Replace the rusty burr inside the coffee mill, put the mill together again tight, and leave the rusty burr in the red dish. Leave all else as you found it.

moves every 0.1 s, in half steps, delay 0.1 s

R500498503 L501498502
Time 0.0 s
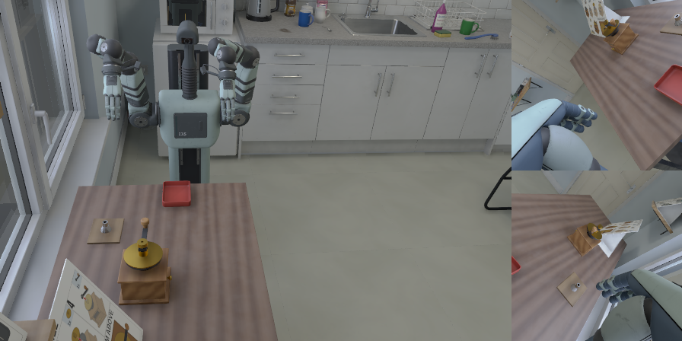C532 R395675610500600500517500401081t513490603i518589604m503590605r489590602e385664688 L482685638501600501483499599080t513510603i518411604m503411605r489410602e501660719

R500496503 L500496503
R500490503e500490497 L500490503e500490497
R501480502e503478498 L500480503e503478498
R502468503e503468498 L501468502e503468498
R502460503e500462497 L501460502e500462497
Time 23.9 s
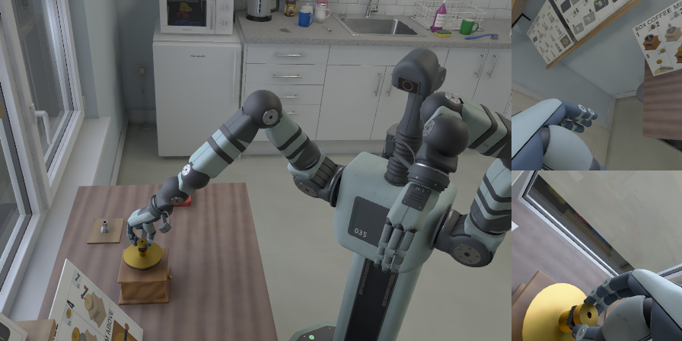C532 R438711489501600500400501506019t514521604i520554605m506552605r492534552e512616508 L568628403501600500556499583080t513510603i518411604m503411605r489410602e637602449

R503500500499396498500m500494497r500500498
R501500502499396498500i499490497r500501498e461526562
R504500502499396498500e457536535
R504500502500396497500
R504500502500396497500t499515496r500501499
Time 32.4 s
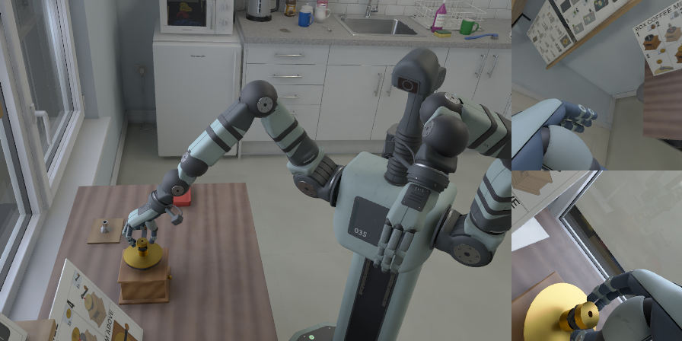C532 R439711489500600500400500491034t512516604i520562606m505562605r492534555e511615514 L568628403501600500556499583080t513510603i518411604m503411605r489410602e637602449

R503496498501600502500t500505500i500494499m500495500
R503498498498590501500t500508500m500492500
R504498499498558501500t500510500i500496500m500492500
Rt500499500i500497500
Rt501502499i500499500m500498499
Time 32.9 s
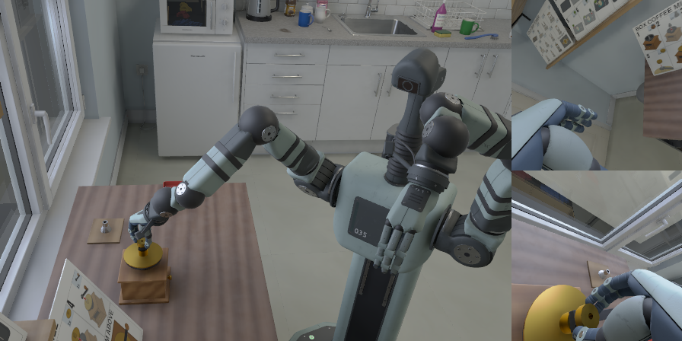C532 R439711489500600500425500566023t512521605i520557605m505556606r492534555e511622496 L568628402501600500556499583080t513510603i518411604m503411605r489410602e637602449

R501498502t502509498i500497499m500496498r500500498
R502498499500500500500t502516496i499495498m500495497
Rr500500497
Rt501516496i499493499m499494498
R501498502500496500500m499493498r500500498
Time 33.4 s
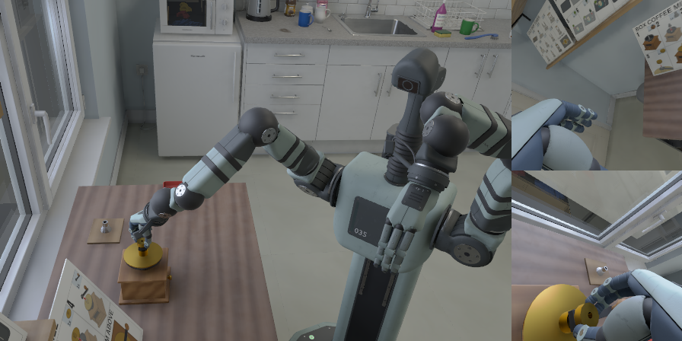C532 R439711489500600500426500567021t512522604i519556605m506554605r492534553e511623495 L568628402501600500556499583080t513510603i518411604m503411605r489410602e637602449

R500498503500468500500t502517495i499492498r500500498
R500498503500434500500r500500498
R500498503500412500500r500500498
R500500503499402498500
R501500502499398498500t501517495r500500498
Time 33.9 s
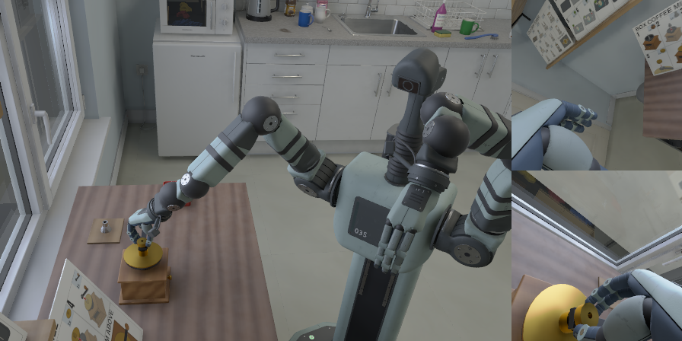C532 R439711489500600500405500532020t513522604i519555605m505553605r492534550e512617503 L568628402501600500556499583080t513510603i518411604m503411605r489410602e637602449

R501500502499396498500
R501500502499396498500
R500500500499396498500i499491498r500501499e469520559
R500500500499396498500
R502500499499396498500
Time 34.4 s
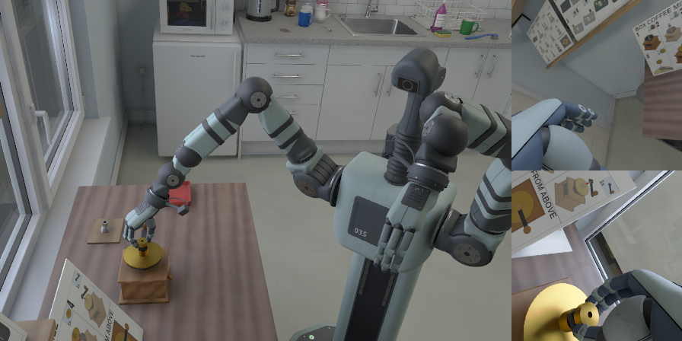C532 R438710489501600500419501442019t513522604i519556605m505553605r492534548e507617525 L568628403501600500556499583080t513510603i518411604m503411605r489410602e637602449

R503500500497394500500
R503500500499394498500t500517495r500501499
R503500500499396498500
R504500499500396500500
R504502499500398500500
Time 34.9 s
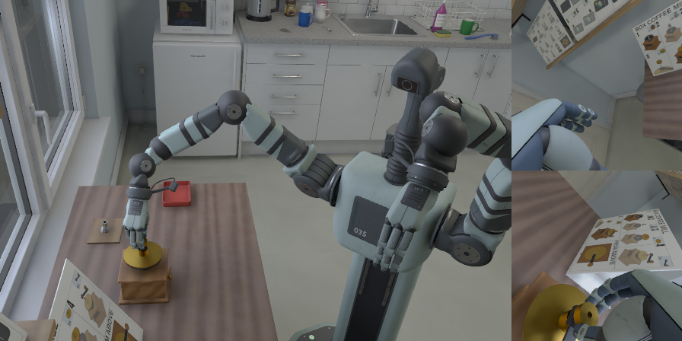C532 R438710489500600500502500400019t513522604i519556605m505553605r492536547e493632533 L568628403501600500556499583080t513510603i518411604m503411605r489410602e637602449

R503502500502402499500e451602492
R502500503502404499500e462592476
R502498503499400498500
R502498503499398498500t499516495i499491497m501495498
R502500503500402497500t499514496i499491497e495552416
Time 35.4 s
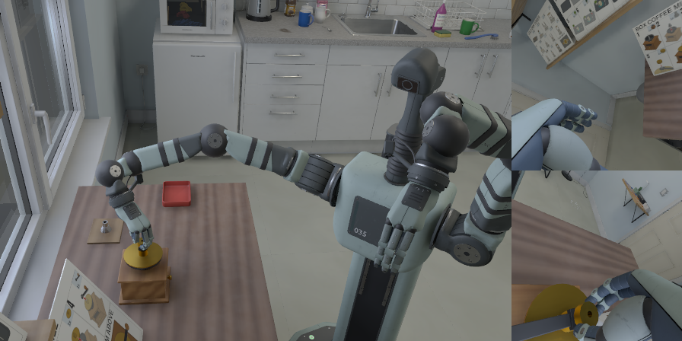C532 R438710488499600500581501441019t513523604i520556606m505553605r492536547e482655528 L568628402501600500556499583080t513510603i518411604m503411605r489410602e638602449

R504500502502426499500t499505499i500495499m500497499
R506498501502460499500t501498500i500499500m499498499e504512462
R504498502500488500500i499500500m499499500
R504498505500506500500t500499500i499500500
R504500505500536500500t500499500i499500500m500501500e502470523
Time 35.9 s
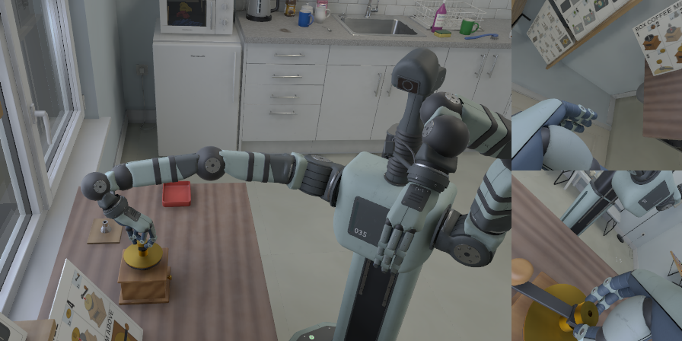C532 R438710488500600500600500491022t513522604i520558606m504555605r492536547e482662515 L568628403501600500556499583080t513510603i518411604m503411605r489410602e638602449

R504500502501570502500t500498500i500501500m500501499
R504498502501592502500t500494500i500505500m500506499r500499501
R505496504500600500500t500495500m501507499r500499504
R505498504500602500500i500502499m501505500r500498505
R504498499501602502500r500498505
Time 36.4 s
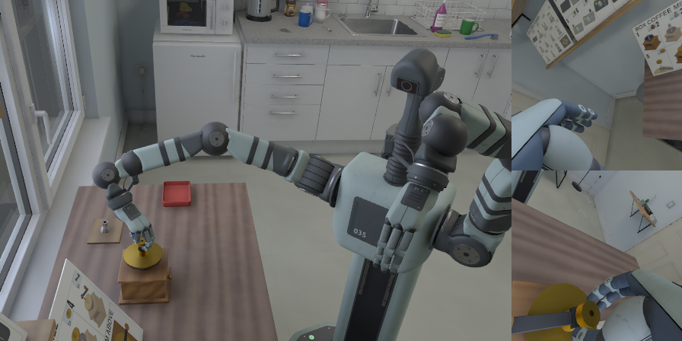C532 R438710489500600500575500434031t512518604i519563606m504561605r492535548e484648530 L567628403501600500556499583080t513510603i518411604m503411605r489410602e637603449

R503498498501602502500m500500501r500499505
R504496499501602502500
R503498500501602502500e541454547
R501498502500602503500e542442509
R501496502500604503500e544432472
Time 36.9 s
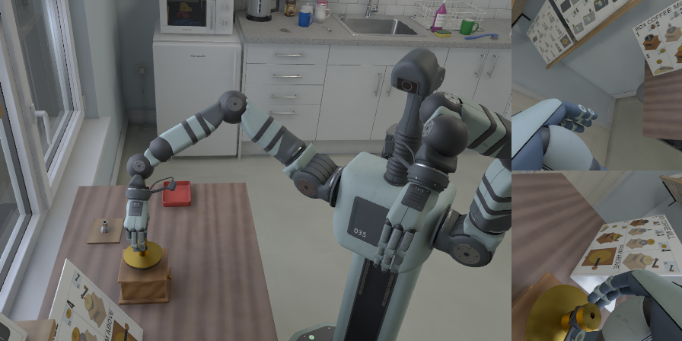C532 R438711489501600501489501401033t512517604i519562605m505563606r492533555e495634547 L568628403501600500556499583080t513510603i518411604m503411605r489410602e637602449

R503494500500604503500e545430433
R503496500501604502500e545432391
R502496499501602502500e544448369
R500496497500602503500
R502498499500604503500
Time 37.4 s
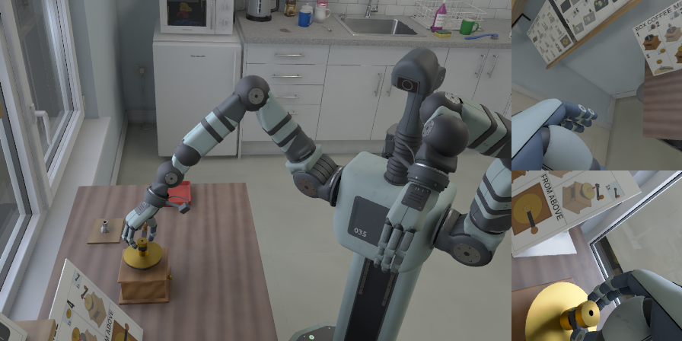C532 R439710489501600501412501452033t512517604i519562605m505562606r492533555e507616527 L568628402501600500556499583080t513510603i518411604m503411605r489410602e637602449

R501498502500604503500
R501496502500604503500m500499500
R503496500500600503500t500504501i501497501m500495500
R503496498500594500500t500507501i501494501m500492500
R504498499500564500500t500510500i500490500m500494500
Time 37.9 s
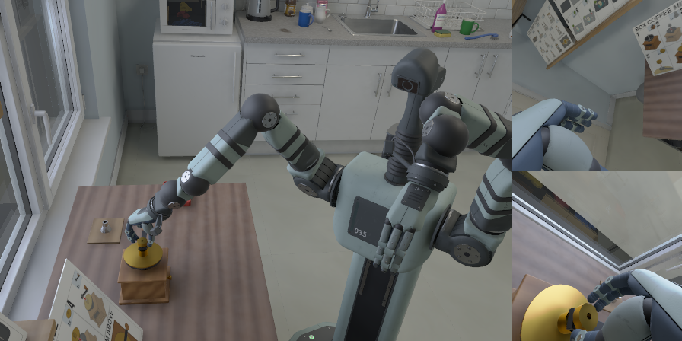C532 R438710489500600500410500543032t512517604i520562605m505561606r492533555e511619502 L568628403501600500556499583080t513510603i518411604m503411605r489410602e637602449

R503498500500528500500t500500499i500494500m500494500
Ri500494499m500499499
Rt501509498i499497499m500496498
R503498500500498500500t502518496i499496498m500495497r500501498
R503498500500474500500t502520495i499495498m500494498r500500497
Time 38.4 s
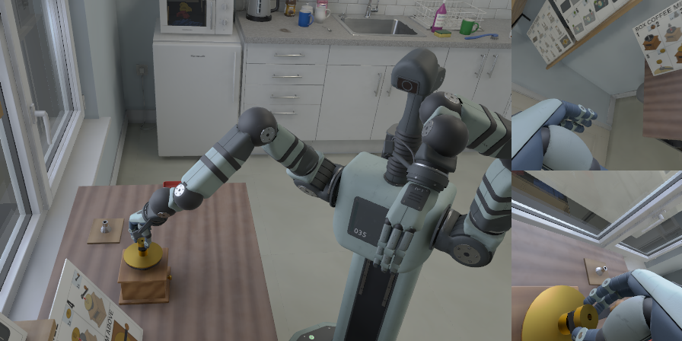C532 R438710489500600500426500568022t512519604i521554605m505555605r492533555e510623496 L568628403501600500556499583080t513510603i518411604m503411605r489410602e637602449

R503498500500440500500t502520495i499493498m500493498
R502498503500416500500t501519494i499492498m500492497r500500498
R501500504499404498500r500500498
R501500504499398498500r500500498
R502500503497396500500r500500498
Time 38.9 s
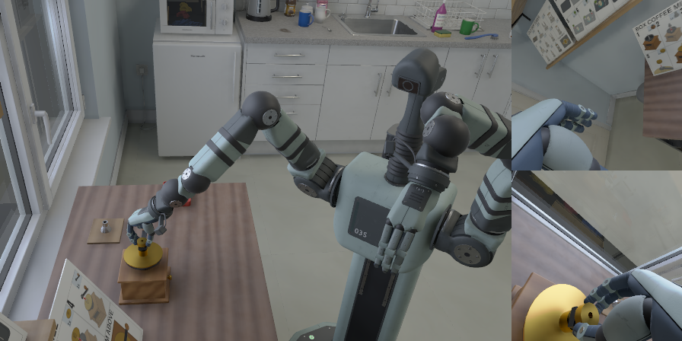C532 R439710489501600500402501518020t514523605i521555605m505555605r492534551e511616508 L568628402501600500556499583080t513510603i518411604m503411605r489410602e637602449

R501500502499396498500e477506585
R501500502499396498500t499518495r500501498e474516552
R503500500499396498500e466526528
R503500500499396498500
R504500502499394498500
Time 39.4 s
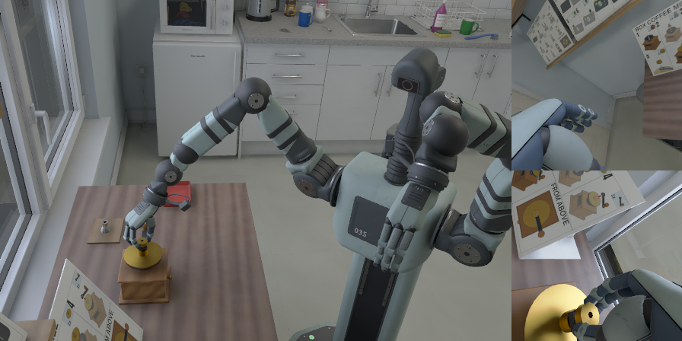C532 R439710489501600500429500430020t514523605i521555605m505555605r492534549e506618526 L568628403501600500556499583080t513510603i518411604m503411605r489410602e637602449

R502500503499394498500r500501499
R503502500499396498500
R504502499500396500500
R504502499500398500500
R504502502502400499500e449606499
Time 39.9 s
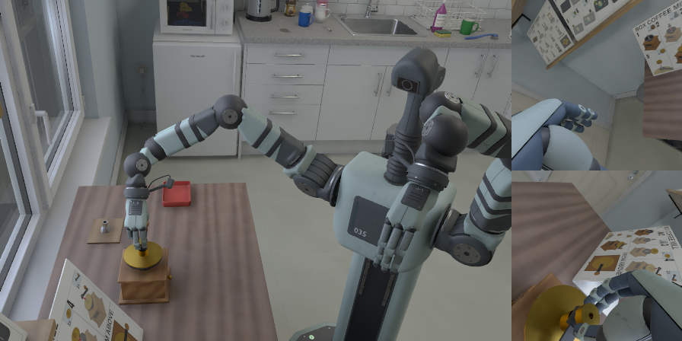C532 R439710489500600500518500402019t513523605i521554605m505555605r492536547e491635533 L568628403501600500556499583080t513510603i518411604m503411605r489410602e637602449

R502500503502400499500e460596483
R502500503500398497500
R502500503500400497500
R502500503500402497500t500517494r500501499e492556416
R504500502500424497500t500508498i499496499m500495499e501528432
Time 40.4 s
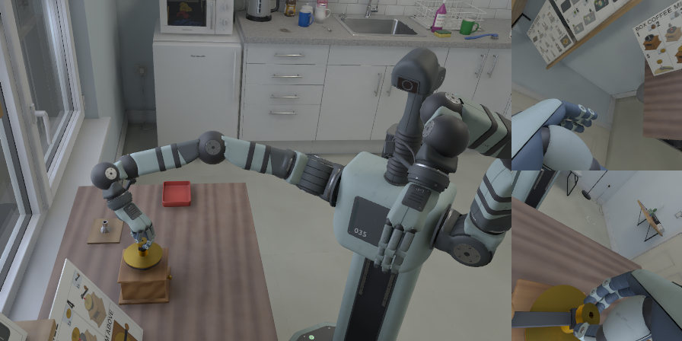C532 R438710489499600500590501456019t513524605i521555605m505556605r492536547e481658525 L568628402501600500556499583080t513510603i518411604m503411605r489410602e638602449

R506498501499456498500t501499500i500499500m500499500r500499500
R504498502500486500500t501499500i500500499r500499501
R504500502501504502500t500499500i500501500m500500499e502492496
R506500501501532502500t500499500m500500499e502468516
R506498501501566502500t500498500i500502500m500501499
